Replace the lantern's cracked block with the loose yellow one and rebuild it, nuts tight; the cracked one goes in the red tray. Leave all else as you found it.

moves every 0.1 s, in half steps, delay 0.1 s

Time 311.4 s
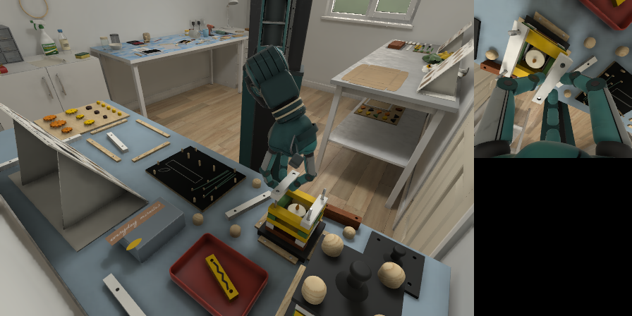C536 R530590354500600500420500560026t500477652i518510651m483510651e525553426

R501504498i499497499m500496499
R502504501i499497499m500496499
R501504504i499497499m500496500
Ri499497499m500496500
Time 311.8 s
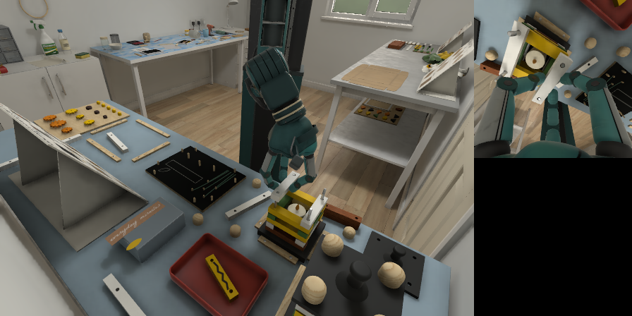C536 R530590354500600500420500560026t500477652i518510651m483510651e525553426

R497502501i499497500m500496500
R498504499i499497499m500496499
R499504496i499497499m500496499
R499504497i499497499m500496499
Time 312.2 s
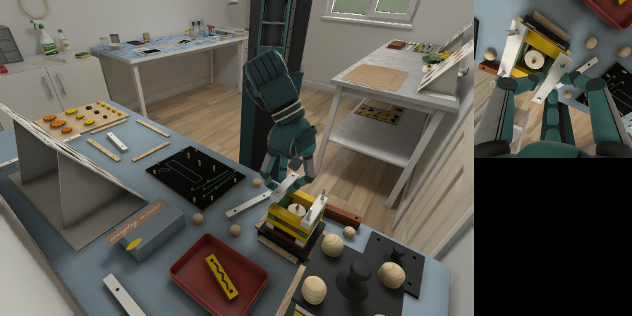C536 R530591354500600500420500560026t500477652i518510652m483510652e525553427

R500504500i499497499m500496499
R501504503i500497499m500496499
Ri500497499m500496499
Ri499497499m500496499
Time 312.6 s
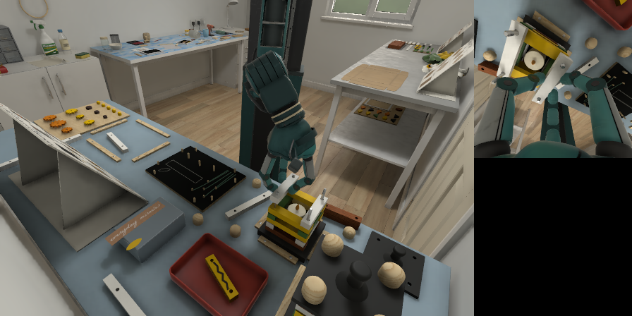C536 R530592354500600500420500560026t500477652i518511651m483510651e525554427

Ri499497500m500496500
Ri499497500m500496500
R500512500i499497500m500496500
R500524500i499497499m501496499
R500530500i499497499m501496499
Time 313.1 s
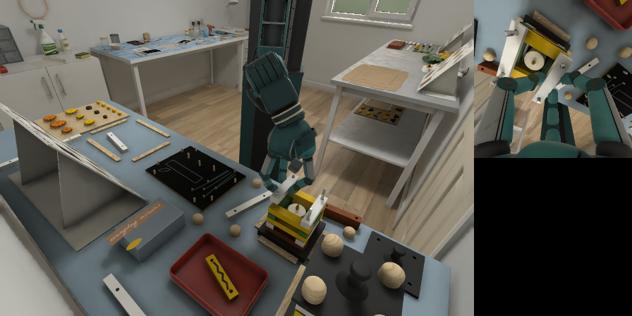C536 R530593354500600500420500560026t500477652i518511652m483510652e525554427

R500526500i499497499m501496499
R500516500i499497499m500496499
Ri499497499m500496499
R500502500i500497499m500496499
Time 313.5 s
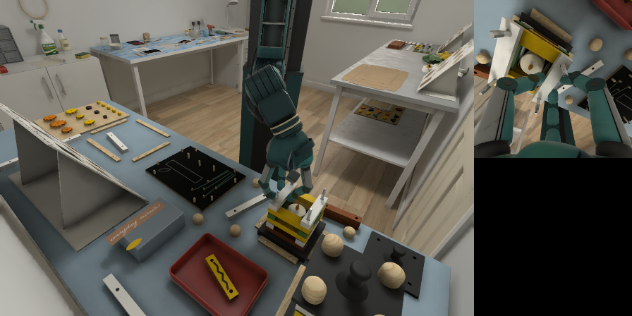C536 R530598354500600500420500560025t500477652i518510652m483510652e525554428

Ri500497499m500496499
Rt500504499i500498500m500497500
Rt500501500i500499500m500499500
Rt500499500i501500500m499500500
Rt500499500m499501500
Rt500498500i502501500m498501500
Rt500498500i503502500m497502500
Rt500494499i506503500m493504500
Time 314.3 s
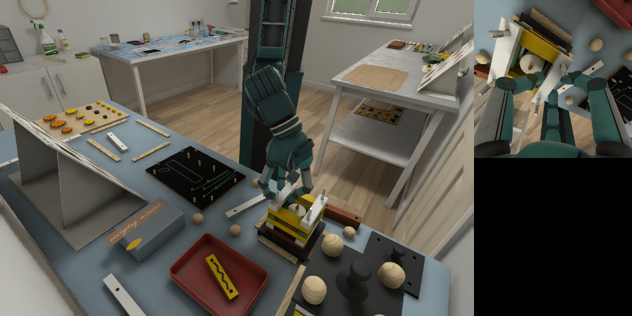C536 R530598354500600500420500560029t500475653i519511651m482510652e525554428

Rt500494500i506504501m492504501
Rt500496500i505503501
hold
Rm498501500
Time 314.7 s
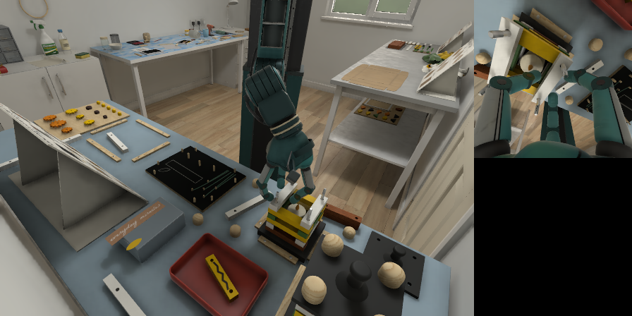C536 R530598354500600500420500560044t500469652i526515652m474515653e525554428

hold
R500496500
R500474500
R500452500
R500438500
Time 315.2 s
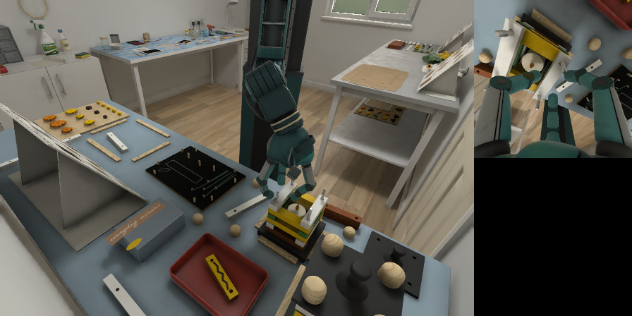C536 R530595354500600499420500560045t500469652i526515652m473515652e525554428

R504434499502498501500
R526438503502490501500
R554446505500480500500
R585464507501474498500
